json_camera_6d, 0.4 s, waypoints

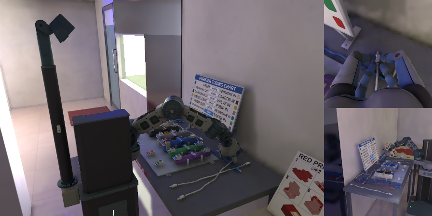R 403 274 1341, 41 59 70, 20 69 -70, 22, tips 0 -20 158, 20 0 157, 0 20 157, -20 0 157. Base. Camera 728, -2 -95 -32
{"arm": {"position": [0.403, 0.274, 1.341], "rotation": [0.892, -0.422, -0.165, 0.197, 0.690, -0.697], "gripper": 0.022, "thumb": [0.000, -0.020, 0.158], "index": [0.020, 0.000, 0.157], "middle": [0.000, 0.020, 0.157], "ring": [-0.020, 0.000, 0.157]}, "base": [0.000, 0.000, 0.000]}

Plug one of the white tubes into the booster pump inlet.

{"arm": {"position": [0.408, 0.287, 1.352], "rotation": [0.890, -0.424, -0.169, 0.196, 0.690, -0.697], "gripper": 0.021, "thumb": [0.000, -0.020, 0.157], "index": [0.020, 0.000, 0.157], "middle": [0.000, 0.020, 0.157], "ring": [-0.020, 0.000, 0.157]}, "base": [0.000, 0.000, 0.000]}
